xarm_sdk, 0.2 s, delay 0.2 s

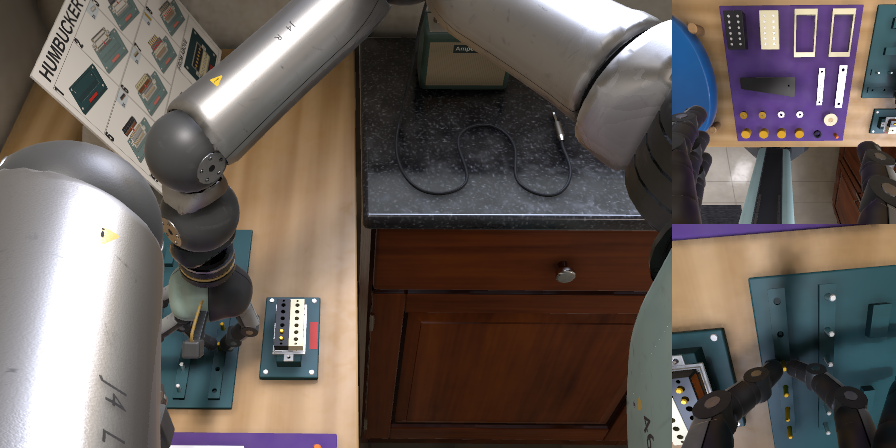R 504 -301 24, 5 0 -100, 100 8 5, 2, tips 0 -10 146, 23 101 130, 0 9 147, -23 102 129. L 485 -28 256, 0 0 -100, 0 -100 0, 126, tips 0 76 145, 23 -74 147, 0 -74 147, -23 -74 147. Base. Camera 311 150 769, 7 -66 -75, -100 -10 0
right.set_servo_cartesian([503.7, -300.9, 24.0, 177.1, 0.0, 94.5])
right.set_gripper_position(12)
right.move_thumb(0.0, -10.1, 145.5)
right.move_index(23.0, 101.3, 130.5)
right.move_middle(0.0, 9.4, 147.4)
right.move_ring(-23.0, 102.1, 129.4)
left.set_servo_cartesian([484.7, -27.6, 256.2, -179.9, 0.1, 0.0])
left.set_gripper_position(850)
left.move_thumb(0.0, 75.7, 144.9)
left.move_index(23.0, -74.1, 146.5)
left.move_middle(0.0, -74.1, 146.5)
left.move_ring(-23.0, -74.1, 146.5)
base.move(0.0, 0.0, 0.0)

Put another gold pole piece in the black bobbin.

right.set_servo_cartesian([494.9, -303.4, 52.4, 177.1, 0.0, 94.5])
right.set_gripper_position(0)
right.move_thumb(0.0, -4.1, 143.3)
right.move_index(23.0, 93.3, 137.0)
right.move_middle(0.0, 0.4, 143.7)
right.move_ring(-23.0, 92.5, 137.3)
left.set_servo_cartesian([484.8, -27.7, 256.2, -179.9, 0.1, 0.0])
base.move(-0.1, 0.1, 0.0)
